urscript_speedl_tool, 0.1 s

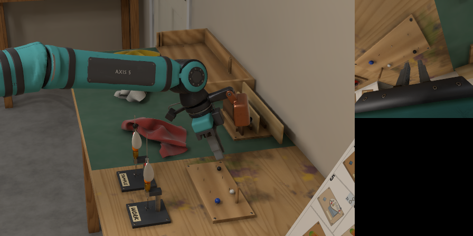R 116 756 1300, 40 91 -6, 12 1 99, 21. Camera 826, 0 45 89, 100 -1 0

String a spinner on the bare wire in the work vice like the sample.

speedl(in_tool([0.001, 0.009, 0.008, 0.00, 0.00, 0.00]), a=5)
rq_move(206)
